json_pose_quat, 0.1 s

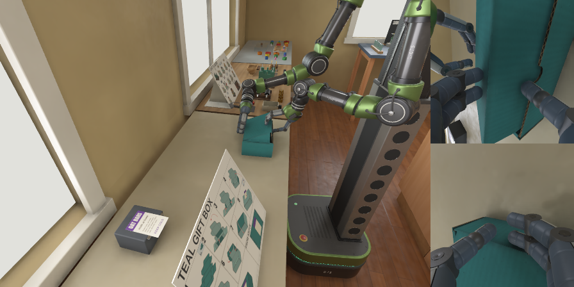R 556 12 935, 17 49 -85, 5 -87 -49, 12, tips 0 -15 146, 12 14 147, -12 13 146. L 409 17 969, 75 -4 -66, -66 3 -75, 42, tips 0 30 145, 12 -29 146, -12 -29 146. Base. Camera 559 1032 1554, 10 -82 -57, -99 -11 -3
{"right": {"position": [0.556, 0.012, 0.935], "rotation": [0.256, -0.962, 0.000, -0.091], "gripper": 0.012, "thumb": [0.000, -0.015, 0.146], "index": [0.012, 0.014, 0.147], "middle": [-0.012, 0.013, 0.146]}, "left": {"position": [0.409, 0.017, 0.969], "rotation": [0.282, -0.628, 0.661, -0.300], "gripper": 0.042, "thumb": [0.000, 0.030, 0.145], "index": [0.012, -0.029, 0.146], "middle": [-0.012, -0.029, 0.146]}, "base": [0.000, 0.000, 0.000]}

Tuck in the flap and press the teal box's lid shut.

{"right": {"rotation": [0.256, -0.962, 0.002, -0.091], "gripper": 0.011}, "left": {"position": [0.401, 0.020, 0.972], "rotation": [0.251, -0.630, 0.682, -0.274], "gripper": 0.041, "thumb": [0.000, 0.029, 0.146], "middle": [-0.012, -0.028, 0.146]}}
